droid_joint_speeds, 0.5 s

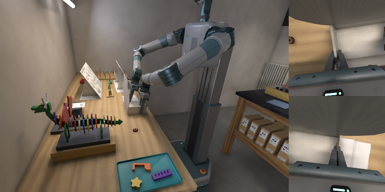R joints 63 40 -104 108 -139 66 -95, 547 -198 900, 27 0 -96, -2 -100 0, 2. L joints 68 19 -108 104 54 -72 94, 505 26 912, 14 -2 -99, -3 -100 2, 15. Torso joints 938. Base. Camera 786 983 1478, -28 -87 -40, -96 29 4

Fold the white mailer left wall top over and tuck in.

[0.00, 0.00, 0.00, 0.00, 0.00, 0.00, 0.00, 1.00, 0.00, 0.00, 0.00, 0.00, 0.00, 0.01, -0.01, 0.94, 0.000, 0.000, 0.000, 0.000]
